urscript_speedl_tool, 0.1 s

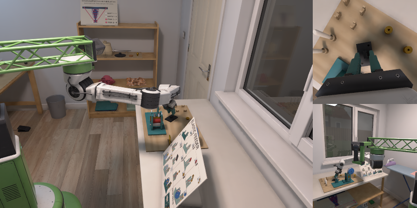R 136 791 1359, 27 91 32, 77 0 -64, 28. Base. Camera 1659, 2 47 88, 100 -3 0

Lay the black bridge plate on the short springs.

speedl(in_tool([-0.037, -0.008, 0.087, 0.11, 0.01, -0.04]), a=5)
rq_move(179)
set_base([0.000, 0.000, 0.00])
